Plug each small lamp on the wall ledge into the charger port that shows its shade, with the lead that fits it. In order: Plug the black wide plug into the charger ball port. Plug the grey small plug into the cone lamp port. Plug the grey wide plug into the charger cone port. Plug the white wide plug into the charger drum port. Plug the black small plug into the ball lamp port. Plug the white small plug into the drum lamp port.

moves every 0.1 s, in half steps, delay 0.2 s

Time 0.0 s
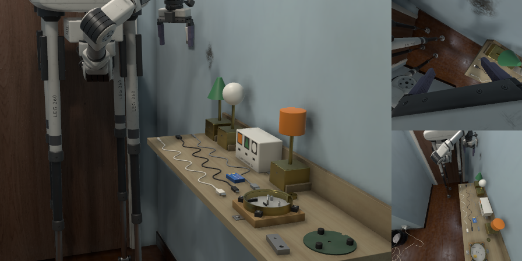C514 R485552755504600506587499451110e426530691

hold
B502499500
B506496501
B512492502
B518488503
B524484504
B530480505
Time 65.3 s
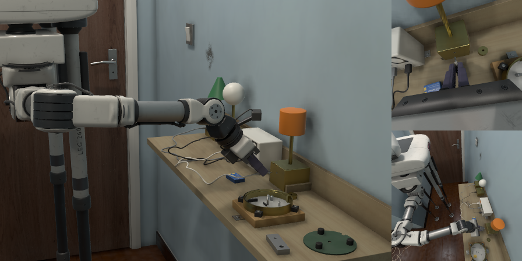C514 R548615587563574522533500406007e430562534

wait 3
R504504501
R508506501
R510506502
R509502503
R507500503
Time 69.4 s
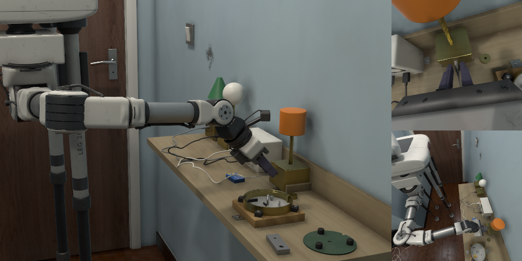C514 R553614589563574522534500406017e435562536

R436434477501500496535
R425436473501500496500
R423446473501500496540
R432454476502500498532
R447466482502500498526
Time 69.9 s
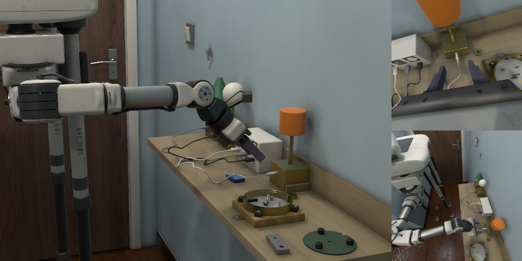C514 R539600584565572523533500406067e417555530

R466478487
R481488493
hold
hold
hold
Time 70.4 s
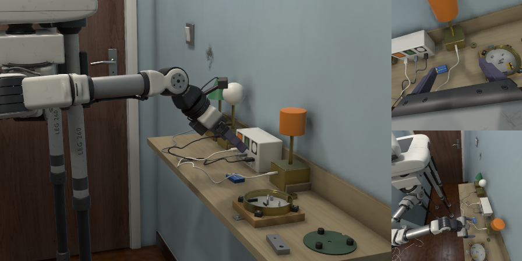C514 R528593580567571523533500406100e407553528

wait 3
R502500500
hold
hold
R500500502
hold
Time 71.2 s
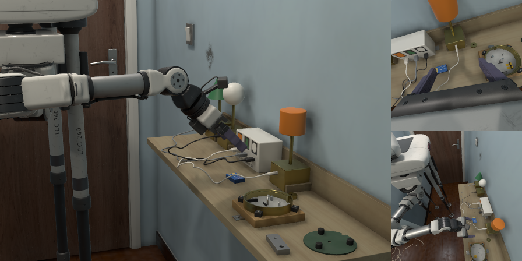C514 R529593580566571523533500406100e407553528

hold
hold
hold
hold
hold
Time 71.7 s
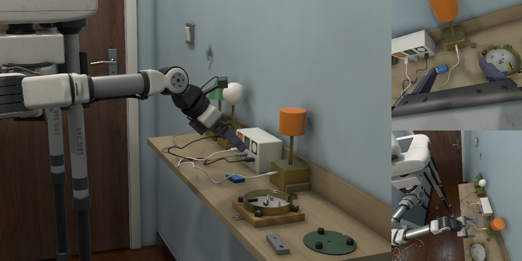C514 R529593580566571523533500406100e408553529

done
